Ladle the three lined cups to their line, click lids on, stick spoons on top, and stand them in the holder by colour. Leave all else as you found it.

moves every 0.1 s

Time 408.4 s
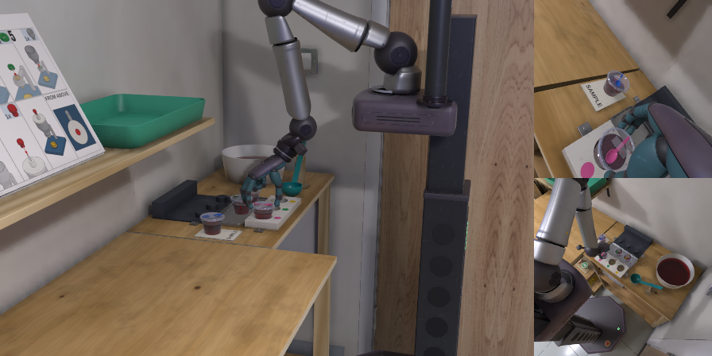C515 R500645719500600500402500482060t515508624i524584625m506583625r490541558l478541552e509508726

hold
hold
R501500501
hold
hold
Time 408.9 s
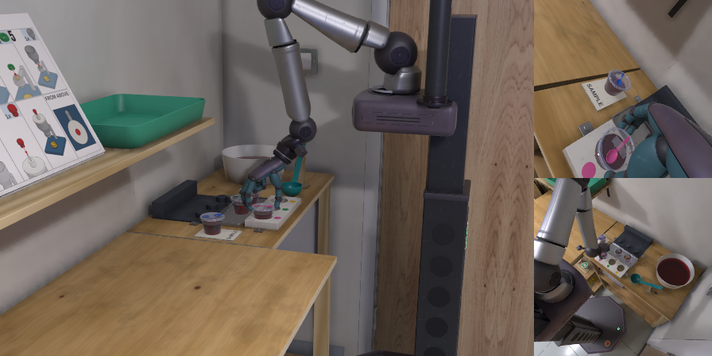C515 R500646719500600500402500482060t515508624i524584625m506583625r490541558l478541552e508509726

hold
hold
Rt500504500i500498500m500498500
Rt499500500i500499500m500499500
Rt500498500i500502500m500502500
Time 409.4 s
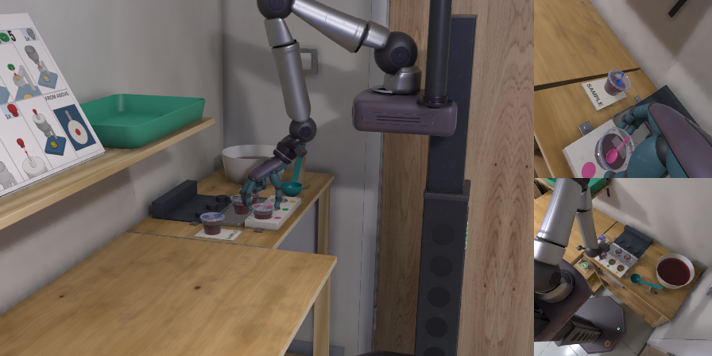C515 R500646719500600500402500482061t515508624i524584625m506583625r490541558l478541552e508509726

Rt500496500i500504500m500504500
Rt500494500i500508500m500508500r500500502l500500502
Rt500495500r500500503l500500503
Rt500498500i500503500r500499503l501498505
Rr500500502
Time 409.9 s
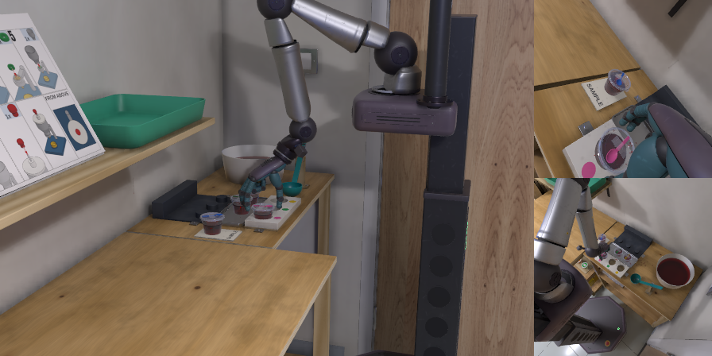C515 R500646719500600500402500482075t515502624i524592625m506591625r490541561l478541555e508509726

R501498500r500500502l500500502
R501495500r500500502l500500502
R500489502r500500502
R498484505i499500500r500500502l501499502
R494481512501500500500r500500502
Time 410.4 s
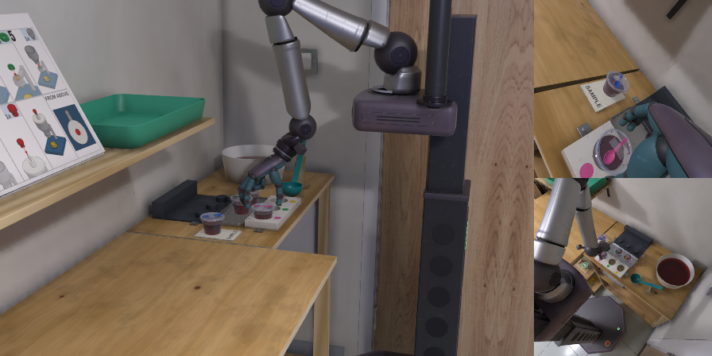C515 R499644719499600500402499482074t515502624i524591625m506591625r490541564l478539559e510506727

R488482520r500500502
R481485530
R474490539r500499501
R471495545
R471498545
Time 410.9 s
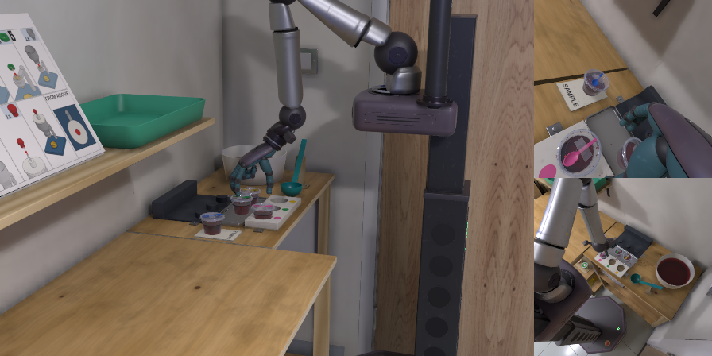C515 R491639730500600501402500482074t515502624i523591625m506592625r490540566l479539560e513500736

R475499539
R482499529
R489499519
R495499510500500500500
hold
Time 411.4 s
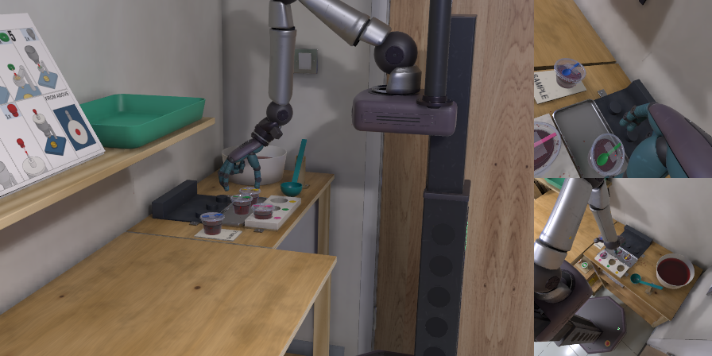C515 R484639742500600501402500482074t515502624i523591625m506592625r490540566l479539560e515499746

hold
hold
R501502500t500502500m500499500
R501506500t500506500i500497500m500497500r500500499l500500499
R501512500t500501500i500499500m500499500r500501500l501500500
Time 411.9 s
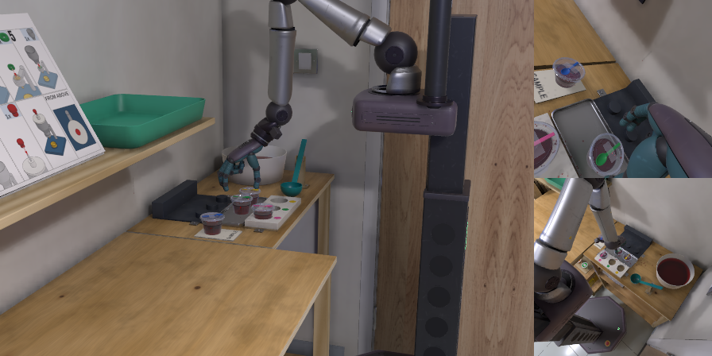C515 R484639742500600501402500482072t515504624i523591625m506591625r490540566l479539559e515500747

R501517500l500500501
R500518500499500500500r500500501l500500501
R501517500
R501513500
R501508500
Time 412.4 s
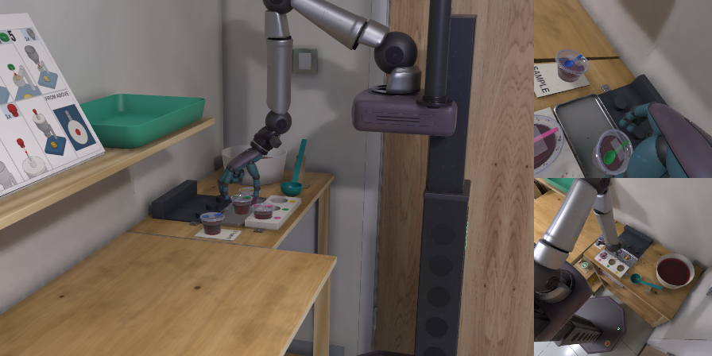C515 R484646742500600500402500482072t515504624i523590625m506590625r490540566l478539560e512506748

R501504500
hold
hold
hold
Rt500505500i500495500m500495500
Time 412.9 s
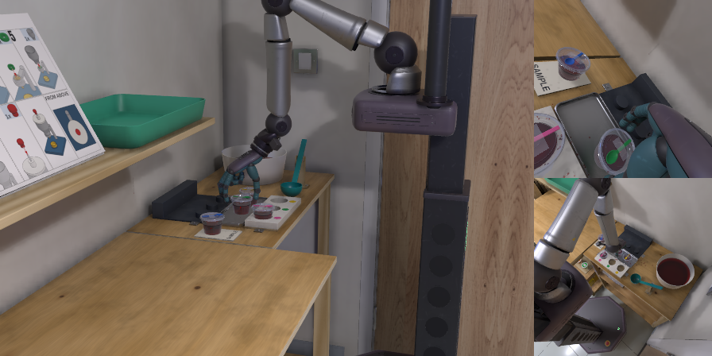C515 R483647742500600500402500482072t515504624i523590625m506590625r490540566l478539560e511508748

hold
Rt500505500m500495500
Rt500505500i500495500m500495500
Rt501500500m500495500
Rt500501500i501500500m500499500
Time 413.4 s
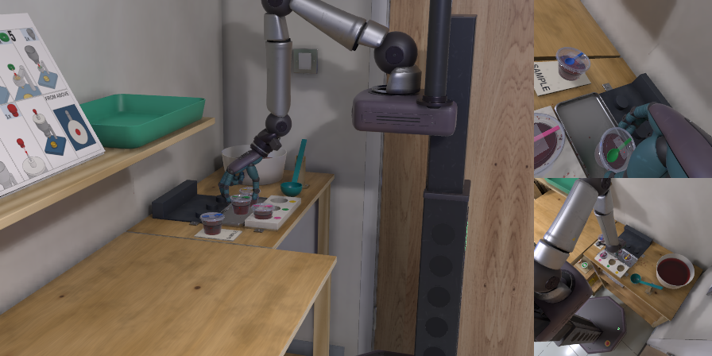C515 R483647742500600500402500482062t515507624i523584625m506584625r490540566l478539560e511508748

Rt500507500i500499500m500499500r500500498l501500498
Rt500510500r500500497l501500497
Ri499497500m500497500
R501498501i500495500m500496499r500500497l501500497
R501496501t500507500m500495499r500500497
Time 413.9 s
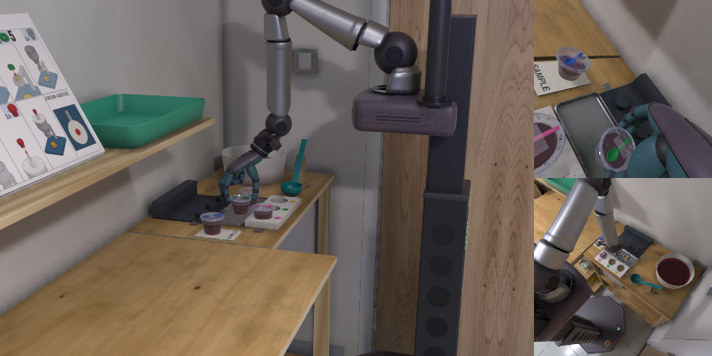C515 R483647742500600500402500482061t515509624i524585625m506585626r490540563l479539557e511508748

R501491501l500500498
R502485501r500500497l500500498
R506480500
R512478499i499497500r500501498l500501498
R523481496
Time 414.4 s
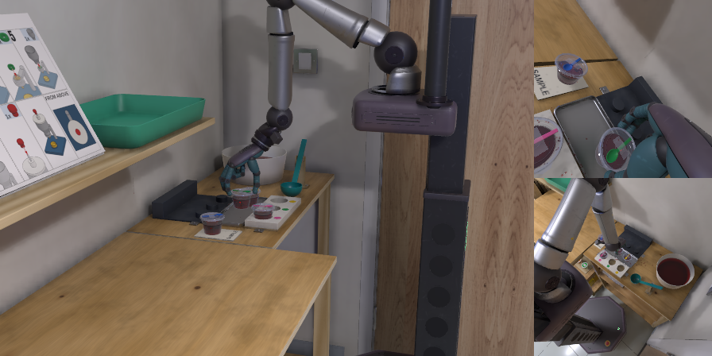C515 R484642742500600500402500482060t515509625i524584626m506584625r490540560l479539554e514502748

R532486494
R541493493r500501499l500501499
R545498493
R542502493
R535504494m500497500r499501499
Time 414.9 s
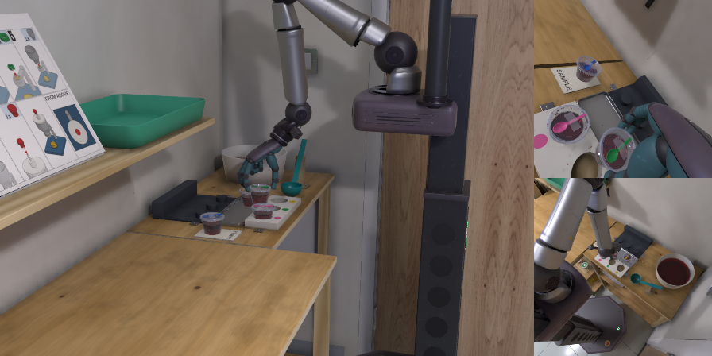C515 R497638739500600500402500482061t515509625i524584626m506584625r490541558l478541552e515500746

R524504496
R514504498
R507503499
hold
R502500500
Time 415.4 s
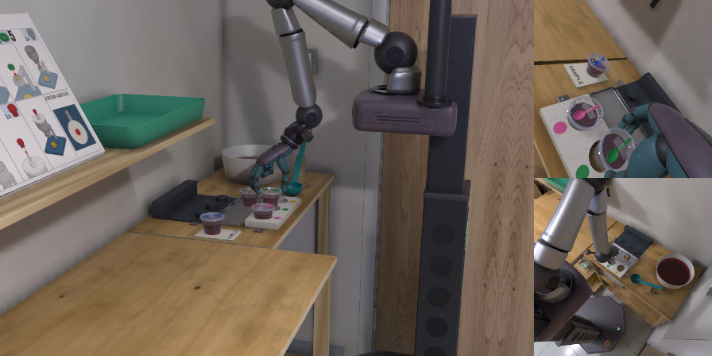C515 R505640738500600500402500482061t515509625i524584626m506584625r490542557l478541552e513503746

hold
hold
R501501500501500501500
R502503500
R503508500
